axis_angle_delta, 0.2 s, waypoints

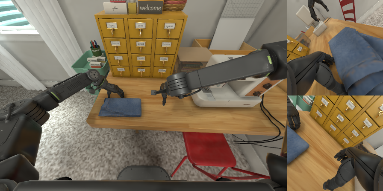R 461 -99 880, 0 0 -100, 100 0 0, 72, tips 12 -3 104, 18 82 105, 3 81 105, -11 82 103, -24 82 89. L 553 191 765, 0 0 -100, -6 100 0, 76, tips 12 5 105, 18 -84 105, 3 -83 105, -11 -84 103, -23 -82 89. Base. Camera 132 1 1267, 66 0 -75, 0 -100 0

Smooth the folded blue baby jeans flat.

right position: 0.0 0.0 0.0; gripper: 7.1; thumb: 0.0 0.0 0.0; index: 0.0 0.0 0.0; middle: 0.0 0.0 0.0; ring: 0.0 0.0 0.0; little: 0.0 0.0 0.0
left position: -0.1 -0.1 0.0; rotation: -0.60 0.80 -0.02 0.1; gripper: 7.6; thumb: 0.1 -0.1 0.0; index: 0.0 0.0 0.0; middle: 0.0 0.0 0.0; ring: 0.0 0.0 0.0; little: 0.0 -0.2 0.0
base: 0.0 0.0 0.0
